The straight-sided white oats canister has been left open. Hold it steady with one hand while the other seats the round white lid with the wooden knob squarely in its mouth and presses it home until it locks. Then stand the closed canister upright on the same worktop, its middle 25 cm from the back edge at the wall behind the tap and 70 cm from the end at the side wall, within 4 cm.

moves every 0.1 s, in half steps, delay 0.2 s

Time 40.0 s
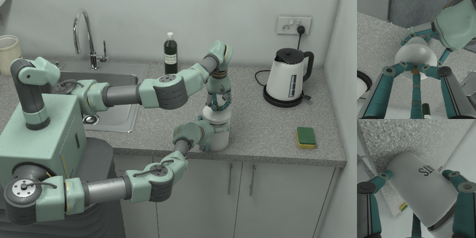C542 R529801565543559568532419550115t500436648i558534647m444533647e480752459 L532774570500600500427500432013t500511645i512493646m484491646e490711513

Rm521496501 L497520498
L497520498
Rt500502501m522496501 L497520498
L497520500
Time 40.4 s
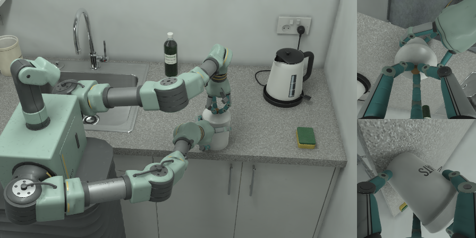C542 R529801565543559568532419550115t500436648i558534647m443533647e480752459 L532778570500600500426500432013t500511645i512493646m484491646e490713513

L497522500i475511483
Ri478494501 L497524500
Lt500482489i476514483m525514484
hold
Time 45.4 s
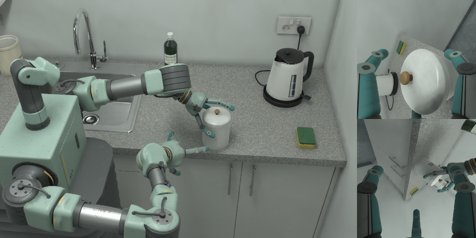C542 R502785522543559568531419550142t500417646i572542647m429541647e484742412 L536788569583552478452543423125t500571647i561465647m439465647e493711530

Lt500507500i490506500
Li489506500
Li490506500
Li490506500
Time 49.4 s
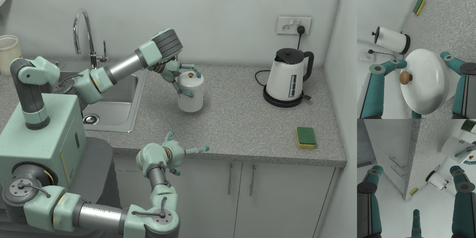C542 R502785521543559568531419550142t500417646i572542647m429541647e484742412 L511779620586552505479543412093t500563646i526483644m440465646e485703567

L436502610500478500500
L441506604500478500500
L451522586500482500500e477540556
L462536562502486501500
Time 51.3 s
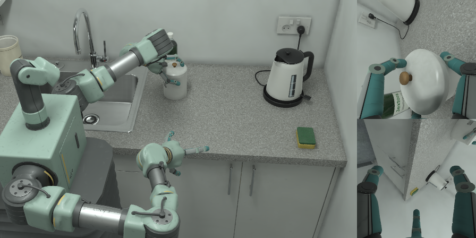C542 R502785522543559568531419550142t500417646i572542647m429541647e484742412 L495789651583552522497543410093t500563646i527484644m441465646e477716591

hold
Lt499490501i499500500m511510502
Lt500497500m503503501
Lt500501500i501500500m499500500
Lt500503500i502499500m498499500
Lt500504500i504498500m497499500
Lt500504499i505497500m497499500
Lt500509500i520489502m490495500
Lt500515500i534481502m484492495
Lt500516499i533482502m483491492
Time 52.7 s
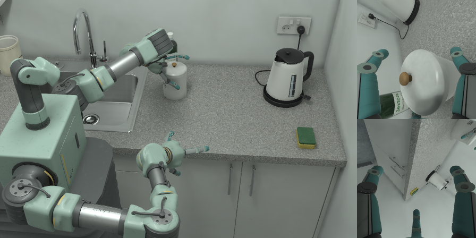C542 R502785521543559568531419550142t500417646i572542647m429541647e484742412 L495789651583552522497543410142t500584645i565462648m420454640e477716591

Lm506503505
L492494497m506504504
L472484491
L447470484
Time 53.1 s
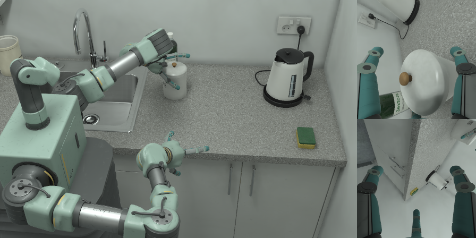C542 R502785521543559568531419550142t500417646i572542647m429541647e484742412 L495789651583552522497543410142t500583646i571459646m424456643e477716591

L419450477
L404436473
L401422471
L407414473
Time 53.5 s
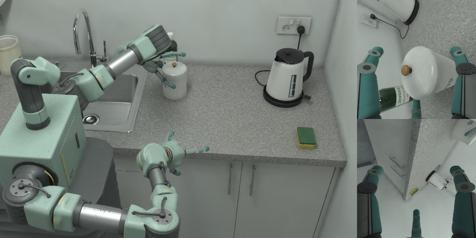C542 R502785522543559568531419550142t500417646i572542647m429541647e484742412 L488785649583552522497543410142t500583646i571459646m428459646e474712593

L417406476
L428408479
L442420483
L457438487
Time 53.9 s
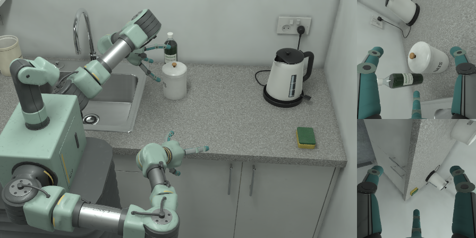C542 R502785521543559568531419550142t500417646i572542647m429541647e484742412 L473772645583552522497543410142t500583646i571459646m428459646e465699595

L473462492
hold
hold
hold
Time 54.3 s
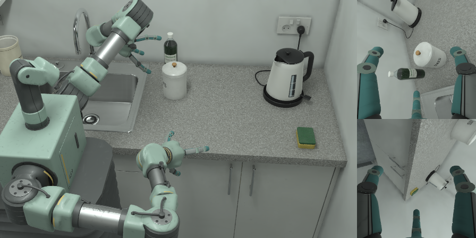C542 R502785521543559568531419550142t500417646i572542647m429541647e484742412 L465761643583552522497543410142t500583646i571459646m428459646e460689594

hold
hold
hold
L498498496
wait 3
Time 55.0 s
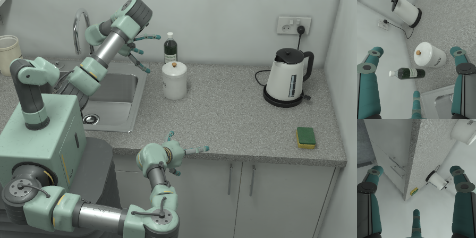C542 R502785521543559568531419550142t500417646i572542647m429541647e484742412 L465761643583552522497543410142t500583646i571459646m428459646e459689594

hold
hold
hold
hold
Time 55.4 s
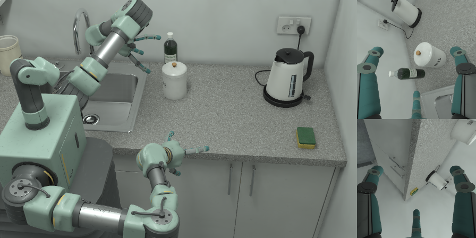C542 R502785521543559568531419550142t500417646i572542647m429541647e484742412 L465761643583552522497543410142t500583646i571459646m428459646e459689594

hold
hold
hold
hold
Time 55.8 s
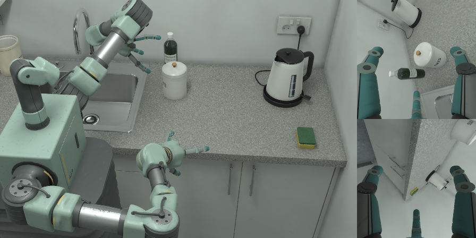C542 R502785521543559568531419550142t500417646i572542647m429541647e484742412 L465761643583552522497543410142t500583646i571459646m428459646e459689594

done
